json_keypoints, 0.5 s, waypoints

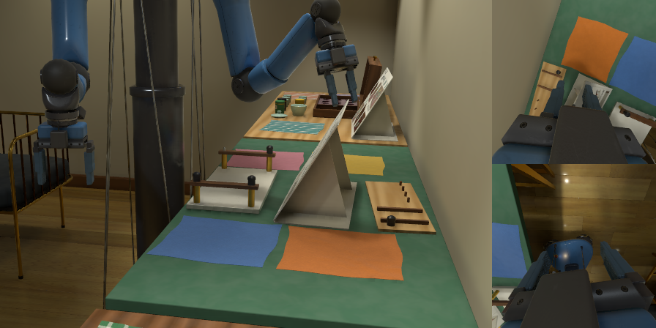R 527 -142 962, 0 0 -100, 0 -100 0, 94. L 397 496 1124, 36 19 -91, -2 -98 -21, 36. Base. Camera 1809 190 1338, -97 5 -26, 5 100 2
{"right": {"points": [527.4, -141.9, 1082.3, 527.4, -84.8, 962.4, 527.4, -198.8, 962.3]}, "left": {"points": [353.2, 474.0, 1233.3, 396.5, 468.9, 1118.1, 397.4, 523.9, 1129.7]}, "base": [0.0, 0.0, 0.000]}

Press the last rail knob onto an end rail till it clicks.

{"right": {"points": [527.3, -141.7, 1082.6, 527.2, -84.7, 962.6, 527.2, -198.7, 962.6]}, "left": {"points": [382.4, 560.1, 1176.5, 411.9, 546.7, 1057.5, 416.2, 602.1, 1065.7]}, "base": [0.1, 0.0, 0.000]}
